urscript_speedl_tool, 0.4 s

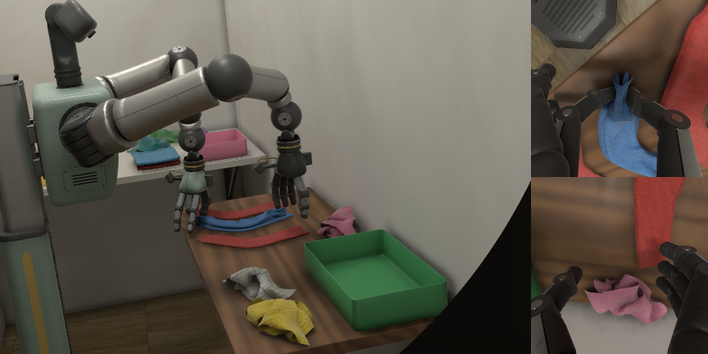R 19 584 1752, 0 100 0, -41 0 91, 89, tips 0 -54 145, 23 53 146, 0 53 147, -23 53 147. L -251 663 1952, -3 100 0, 47 1 88, 5, tips 0 13 144, 23 -77 145, 0 -9 144, -23 -84 143. Base. Camera 686, -3 27 96, 100 9 0

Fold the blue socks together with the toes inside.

speedl(in_tool([0.000, 0.000, 0.000, 0.00, 0.00, 0.00]), a=5) # right
rq_move(73) # right
set_thumb([0.000, 0.000, 0.000]) # right
set_index([0.000, 0.000, 0.000]) # right
set_middle([0.000, 0.000, 0.000]) # right
set_ring([0.000, 0.000, 0.000]) # right
speedl(in_tool([-0.028, 0.002, -0.054, 0.09, 0.19, 0.00]), a=5) # left
rq_move(255) # left
set_thumb([0.000, 0.000, 0.000]) # left
set_index([0.000, 0.000, 0.000]) # left
set_middle([0.000, 0.000, 0.000]) # left
set_ring([0.000, 0.000, 0.000]) # left
set_base([0.000, 0.000, 0.000])
